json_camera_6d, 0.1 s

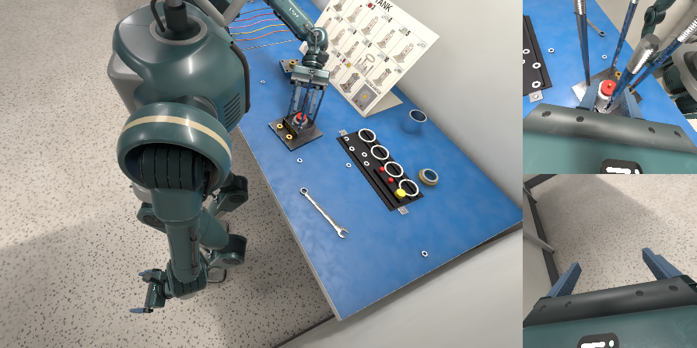R -436 419 988, -86 27 42, 1 -84 55, 110. L 127 -197 846, -21 98 3, -98 -21 5, 37. Base. Camera 1568, 9 -54 -84
{"right": {"position": [-0.436, 0.419, 0.988], "rotation": [-0.502, -0.476, -0.722, 0.008, -0.837, 0.547], "gripper": 0.110}, "left": {"position": [0.127, -0.197, 0.846], "rotation": [-0.052, 0.018, -0.998, -0.977, -0.207, 0.047], "gripper": 0.037}, "base": [0.000, 0.000, 0.000]}

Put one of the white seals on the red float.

{"right": {"position": [-0.436, 0.419, 0.988], "rotation": [-0.502, -0.476, -0.722, 0.008, -0.837, 0.547], "gripper": 0.110}, "left": {"position": [0.140, -0.239, 0.854], "rotation": [-0.047, 0.020, -0.999, -0.979, -0.199, 0.042], "gripper": 0.064}, "base": [0.000, 0.000, 0.000]}
